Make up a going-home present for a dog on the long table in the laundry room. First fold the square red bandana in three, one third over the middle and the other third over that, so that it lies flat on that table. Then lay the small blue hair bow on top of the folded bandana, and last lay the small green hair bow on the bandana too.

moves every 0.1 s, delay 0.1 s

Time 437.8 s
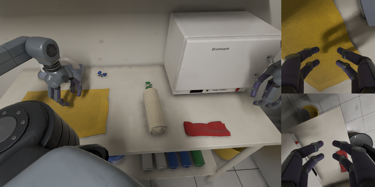C546 R626611348500600500472500404026t522478676i522522676m478523676r478477676e626549240 L414633375500600500553500585052t522535676i522464676m478464676r478535676e373560276 E541547

L503495507
hold
L499499498500500500500
hold
L501500502
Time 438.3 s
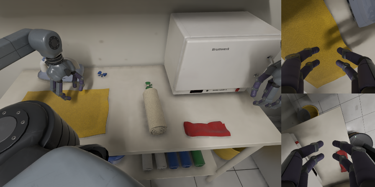C546 R626612348500600500472500404026t522478676i522522676m478523676r478477676e626549240 L416630379500600500554500584052t522535676i522464676m478464676r478535676e373559282 E541547

L505500511501499500500
L509500522501498499500
L513499531501498499500e505502533
L516499539502497499500e507503537
L519499544503496499500e510501541
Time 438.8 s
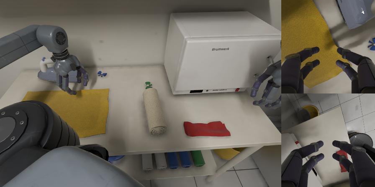C546 R626612348500600500472500404026t522478676i522522676m478523676r478477676e626549239 L419630387501600501552499585052t522535676i522464676m478464676r478535676e375559291 E541547

L520499545503496499500e512499541
L520498546503496499500e514498540
L519498546503497499500
L518498544503497499500
L517499540503497499500
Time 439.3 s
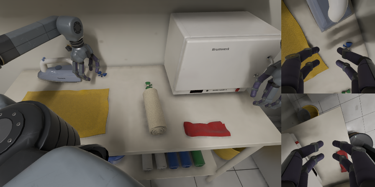C547 R626612348500600500472500404026t522478676i522522676m478523676r478477676e626549239 L431629415503600505545494589052t522535676i522464676m478464676r478535676e382558314 E541547

L515499535503497499500
L513499529503497499500
L510499524503498500500
L508499519502499500500
L505499511
